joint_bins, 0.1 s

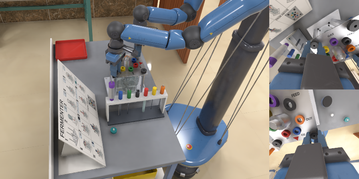R joints -20 11 99 0 -109 24, 471 -74 197, 0 0 -100, -8 -100 0, 26. L joints -17 35 62 -1 -97 -25, 611 59 199, -1 1 -100, -66 -75 -1, 26. Torso joints 834. Base. Camera 778 895 959, -21 -66 -72, -97 24 7

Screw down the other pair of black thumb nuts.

128 128 128 128 128 169 0 128 129 126 128 128 87 0 128 128 128 128
